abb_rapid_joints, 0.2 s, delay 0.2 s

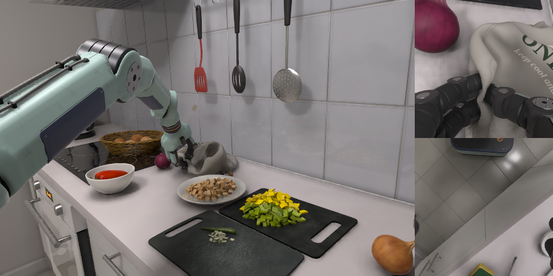R joints -31 33 8 86 -47 89 -71, 530 34 239, 0 0 -100, 0 100 0, 152, tips 0 -92 177, 15 90 178, -15 90 178. L joints 67 44 -27 54 18 39 117, 208 1075 44, 10 55 -83, 72 54 44, 0, tips 0 8 177, 15 -7 179, -15 -7 178. Torso joints 535. Camera 373 46 389, -8 97 -25, 100 6 -6
T_ROB_R: MoveAbsJ [-30.8,33.3,7.7,85.7,-47.0,89.3,-70.8], vmax, fine, tool0;
T_ROB_R: g_MoveTo 152.3;
T_ROB_R: Set_thumb [0.0,-91.8,176.7];
T_ROB_R: Set_index [15.2,90.1,178.2];
T_ROB_R: Set_middle [-15.2,90.1,178.2];
T_ROB_L: MoveAbsJ [67.4,43.7,-27.1,53.5,17.7,38.5,116.7], vmax, fine, tool0;
T_ROB_L: g_MoveTo 0.0;
T_ROB_L: Set_thumb [0.0,8.3,177.0];
T_ROB_L: Set_index [15.2,-7.5,179.4];
T_ROB_L: Set_middle [-15.2,-6.6,178.0];
Set_torso [534.9];

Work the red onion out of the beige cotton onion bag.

T_ROB_R: MoveAbsJ [-30.8,33.4,7.7,85.6,-47.0,89.4,-70.8], vmax, fine, tool0;
T_ROB_L: MoveAbsJ [69.4,52.2,-29.0,36.5,15.7,47.7,119.4], vmax, fine, tool0;
T_ROB_L: Set_thumb [0.0,-8.2,169.0];
T_ROB_L: Set_index [15.2,7.6,172.8];
T_ROB_L: Set_middle [-15.2,4.4,173.0];
